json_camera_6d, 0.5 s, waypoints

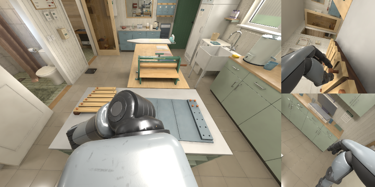R 540 236 115, 0 71 70, 99 -8 9, 96, tips 17 -13 122, 29 106 123, 6 107 125, -18 107 121. L -229 79 855, -67 49 56, 20 85 -49, 3, tips 16 -32 123, 25 -59 125, 6 -45 63, -13 -42 57. Base. Head 83 45. Camera 738, 0 -71 -70
{"right": {"position": [0.540, 0.236, 0.115], "rotation": [-0.120, -0.699, 0.705, 0.993, -0.084, 0.086], "gripper": 0.096, "thumb": [0.017, -0.013, 0.122], "index": [0.029, 0.106, 0.123], "middle": [0.006, 0.107, 0.125], "ring": [-0.018, 0.107, 0.121]}, "left": {"position": [-0.229, 0.079, 0.855], "rotation": [0.716, 0.214, 0.664, 0.203, 0.847, -0.491], "gripper": 0.003, "thumb": [0.016, -0.032, 0.123], "index": [0.025, -0.059, 0.125], "middle": [0.006, -0.045, 0.063], "ring": [-0.013, -0.042, 0.057]}, "base": [0.000, 0.000, 0.000], "head": [1.451, 0.781]}

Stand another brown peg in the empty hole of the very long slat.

{"right": {"position": [0.540, 0.236, 0.115], "rotation": [-0.120, -0.699, 0.705, 0.993, -0.085, 0.086], "gripper": 0.096, "thumb": [0.017, -0.013, 0.122], "index": [0.029, 0.106, 0.124], "middle": [0.006, 0.107, 0.125], "ring": [-0.018, 0.107, 0.121]}, "left": {"position": [-0.229, 0.079, 0.855], "rotation": [0.716, 0.214, 0.664, 0.203, 0.847, -0.491], "gripper": 0.009, "thumb": [0.016, -0.028, 0.123], "index": [0.025, -0.064, 0.125], "middle": [0.006, -0.045, 0.063], "ring": [-0.013, -0.042, 0.058]}, "base": [0.000, 0.000, 0.000], "head": [1.450, 0.781]}
